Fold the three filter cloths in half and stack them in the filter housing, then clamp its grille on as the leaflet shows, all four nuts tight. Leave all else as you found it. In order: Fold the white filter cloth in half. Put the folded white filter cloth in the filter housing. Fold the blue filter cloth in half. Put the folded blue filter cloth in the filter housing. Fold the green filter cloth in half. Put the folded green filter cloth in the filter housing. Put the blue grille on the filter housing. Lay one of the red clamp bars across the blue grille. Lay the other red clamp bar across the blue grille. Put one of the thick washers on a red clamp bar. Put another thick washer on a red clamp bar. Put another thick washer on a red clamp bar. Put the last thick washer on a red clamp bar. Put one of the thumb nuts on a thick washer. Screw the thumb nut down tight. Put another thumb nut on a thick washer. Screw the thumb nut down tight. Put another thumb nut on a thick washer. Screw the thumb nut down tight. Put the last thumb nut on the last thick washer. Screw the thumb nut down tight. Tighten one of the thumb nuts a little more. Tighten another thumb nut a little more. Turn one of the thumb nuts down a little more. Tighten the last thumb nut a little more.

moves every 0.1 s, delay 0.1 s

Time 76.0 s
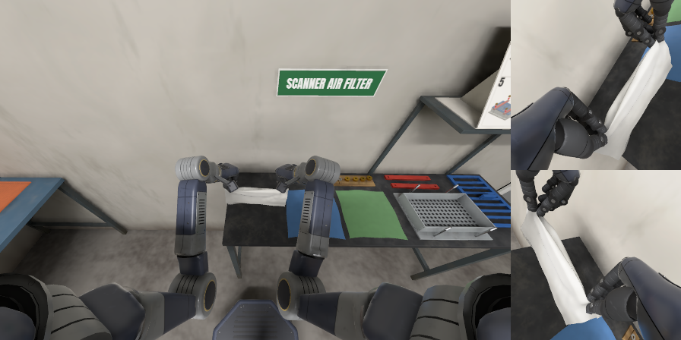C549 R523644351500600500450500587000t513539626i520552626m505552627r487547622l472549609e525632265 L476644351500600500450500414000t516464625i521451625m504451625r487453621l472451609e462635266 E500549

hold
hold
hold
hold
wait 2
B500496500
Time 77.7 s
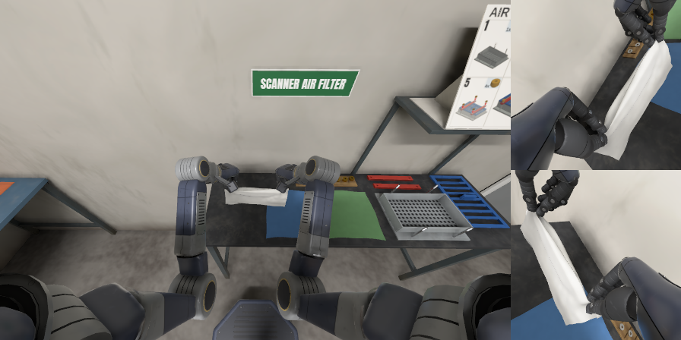C549 R524644351500600500450500587000t513539626i520552626m505552627r487547622l472549609e526632265 L476644351501600500450500413000t516464625i521451625m504451625r487453621l472451609e462635266 E500549

B501447499
B501444499
B501441500
B501439500
B501436499
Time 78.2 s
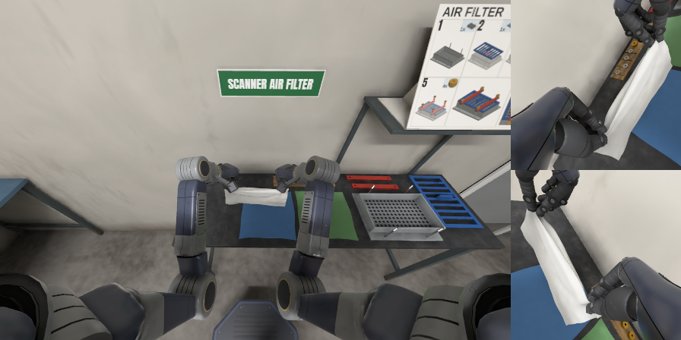C549 R523644351500600500450500587000t513539626i520552626m505552627r487547622l472549609e522632265 L476644351501600500450500413000t516464625i521451625m504451625r487453621l472451609e459635266 E500549

B502434499
B502433500
B501432500
B501430499
B502429499
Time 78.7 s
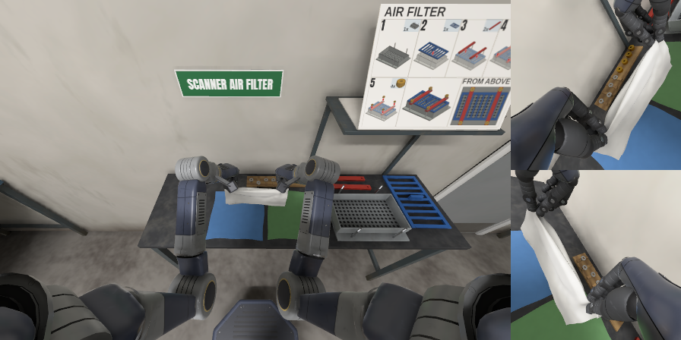C549 R523644351500600500450500587000t513539626i520552626m505552627r487547622l472549609e525632265 L476644351501600500450500413000t516464625i521451625m504451625r487453621l472451609e462635265 E500549

B502430499
B501430499
B501430499
B501431500
B502432500
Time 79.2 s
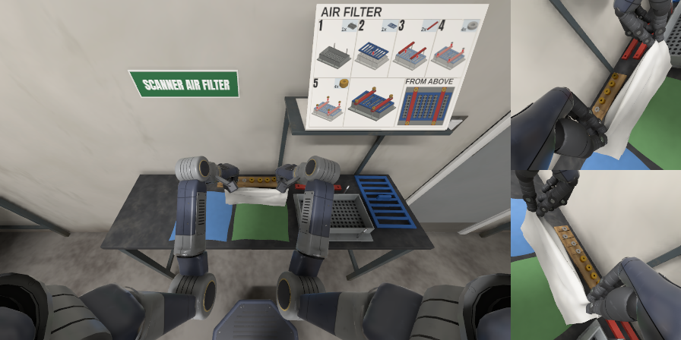C549 R523644351500600500450500587000t513539626i520552626m505552627r487547622l472549609e521632265 L476644351500600500450500413000t516464625i521451625m504451625r487453621l472451609e458635265 E500549

B502433499
B501435499
B501438500
B501441500
B501443499
